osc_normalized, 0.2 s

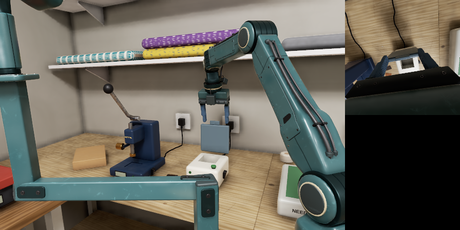R 572 47 1073, 17 -11 -98, -54 -84 0, 80. Camera -358 304 1288, 98 -9 -20, -10 -99 -4

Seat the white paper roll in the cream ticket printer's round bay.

[0.001, 0.003, 0.007, 0.000, 0.000, 0.000, -0.45]
